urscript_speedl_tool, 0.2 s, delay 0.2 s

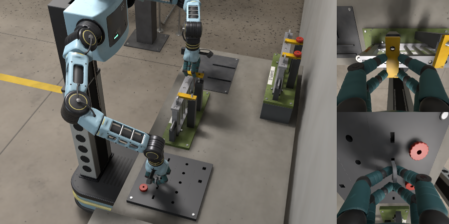R -36 1278 997, 5 98 17, -95 0 31, 0, tips 18 -6 130, 19 9 131, -19 4 130, -19 -5 130. L 105 1108 1460, 0 100 -1, -31 0 -95, 17, tips 19 16 130, 19 -17 130, -19 -17 130, -19 16 130. Base. Camera 1319, 0 68 73, 100 0 0

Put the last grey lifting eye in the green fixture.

speedl(in_tool([0.000, 0.000, 0.000, 0.00, 0.00, 0.00]), a=5) # right
rq_move(255) # right
set_thumb([0.000, 0.000, 0.000]) # right
set_index([0.000, 0.000, 0.000]) # right
set_middle([0.000, 0.000, 0.000]) # right
set_ring([0.000, 0.000, 0.000]) # right
speedl(in_tool([0.004, -0.001, 0.029, 0.00, 0.00, 0.00]), a=5) # left
rq_move(250) # left
set_thumb([0.000, 0.000, 0.000]) # left
set_index([0.000, 0.000, 0.000]) # left
set_middle([0.000, 0.000, 0.000]) # left
set_ring([0.000, 0.000, 0.000]) # left
set_base([0.000, 0.000, 0.00])
